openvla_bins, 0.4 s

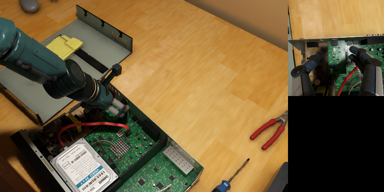R -78 17 793, 37 23 90, 68 59 -43, 53, tips 0 -35 122, 10 33 123, -10 33 123. Camera 742, 1 -59 -81

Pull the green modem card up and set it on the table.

128 143 149 126 126 130 129 128 128 128 128 128 128 128 128 128
